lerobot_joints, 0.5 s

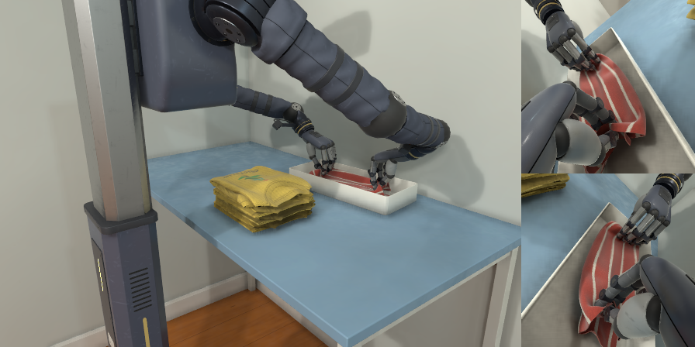R joints 50 18 -50 41 97 -75 -96, 583 -117 47, -2 19 -98, -12 98 19, 0, tips 10 48 120, 23 50 125, 4 59 127, -13 49 122, -28 50 109. L joints 51 31 -73 64 111 -48 -76, 558 93 47, 2 -19 -98, -12 97 -19, 0, tips 17 -47 121, 22 -59 126, 5 -56 125, -13 -51 122, -28 -54 110. Torso joints 804. Base. Camera -325 -818 442, 55 78 -30, 81 -58 -2
{"right_j1.pos": 49.8, "right_j2.pos": 17.9, "right_j3.pos": -49.8, "right_j4.pos": 40.5, "right_j5.pos": 96.6, "right_j6.pos": -74.9, "right_j7.pos": -96.2, "right_grip.pos": 0, "right_thumb_x.pos": 9.8, "right_thumb_y.pos": 48.2, "right_thumb_z.pos": 120.5, "right_index_x.pos": 23.0, "right_index_y.pos": 50.0, "right_index_z.pos": 124.6, "right_middle_x.pos": 4.0, "right_middle_y.pos": 59.0, "right_middle_z.pos": 126.9, "right_ring_x.pos": -12.5, "right_ring_y.pos": 49.0, "right_ring_z.pos": 121.8, "right_little_x.pos": -27.6, "right_little_y.pos": 49.8, "right_little_z.pos": 109.4, "left_j1.pos": 51.0, "left_j2.pos": 30.8, "left_j3.pos": -73.4, "left_j4.pos": 64.2, "left_j5.pos": 111.4, "left_j6.pos": -48.4, "left_j7.pos": -76.4, "left_grip.pos": 0, "left_thumb_x.pos": 16.5, "left_thumb_y.pos": -46.6, "left_thumb_z.pos": 121.3, "left_index_x.pos": 22.2, "left_index_y.pos": -59.1, "left_index_z.pos": 125.8, "left_middle_x.pos": 4.8, "left_middle_y.pos": -56.2, "left_middle_z.pos": 124.8, "left_ring_x.pos": -12.6, "left_ring_y.pos": -51.3, "left_ring_z.pos": 121.7, "left_little_x.pos": -27.8, "left_little_y.pos": -54.0, "left_little_z.pos": 109.6, "t1.pos": 804.5, "forward.pos": 0.0, "left.pos": 0.0, "turn_left.pos": 0.0}

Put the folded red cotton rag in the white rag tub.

{"right_j1.pos": 49.8, "right_j2.pos": 17.5, "right_j3.pos": -49.7, "right_j4.pos": 39.7, "right_j5.pos": 96.5, "right_j6.pos": -74.8, "right_j7.pos": -96.8, "right_grip.pos": 0, "right_thumb_x.pos": 18.7, "right_thumb_y.pos": 67.9, "right_thumb_z.pos": 110.4, "right_index_x.pos": 19.4, "right_index_y.pos": 36.6, "right_index_z.pos": 118.1, "right_middle_x.pos": 4.8, "right_middle_y.pos": 46.3, "right_middle_z.pos": 121.3, "right_ring_x.pos": -12.4, "right_ring_y.pos": 49.0, "right_ring_z.pos": 121.5, "right_little_x.pos": -27.5, "right_little_y.pos": 50.2, "right_little_z.pos": 109.4, "left_j1.pos": 50.7, "left_j2.pos": 30.5, "left_j3.pos": -73.3, "left_j4.pos": 63.6, "left_j5.pos": 111.4, "left_j6.pos": -48.3, "left_j7.pos": -76.9, "left_grip.pos": 0, "left_thumb_x.pos": 18.6, "left_thumb_y.pos": -66.7, "left_thumb_z.pos": 111.0, "left_index_x.pos": 20.1, "left_index_y.pos": -40.8, "left_index_z.pos": 118.4, "left_middle_x.pos": 4.9, "left_middle_y.pos": -48.7, "left_middle_z.pos": 121.0, "left_ring_x.pos": -12.6, "left_ring_y.pos": -52.0, "left_ring_z.pos": 121.7, "left_little_x.pos": -27.7, "left_little_y.pos": -54.0, "left_little_z.pos": 109.7, "t1.pos": 804.4, "forward.pos": 0.0, "left.pos": 0.0, "turn_left.pos": 0.0}
